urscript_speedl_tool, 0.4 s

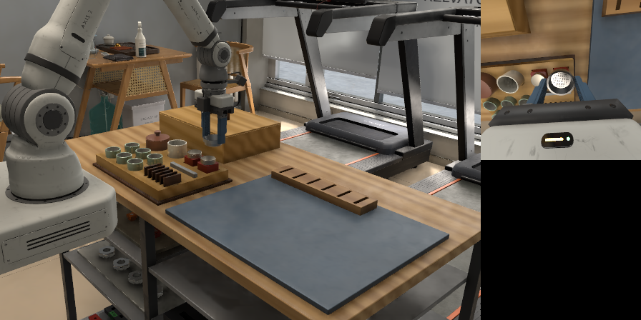R -63 427 1309, 0 100 0, 66 0 -75, 55. Base. Camera 554, 1 35 94, 100 -2 0

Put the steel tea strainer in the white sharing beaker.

speedl(in_tool([-0.029, -0.223, 0.011, 0.00, 0.00, 0.00]), a=5)
rq_move(139)
set_base([0.000, 0.000, 0.000])
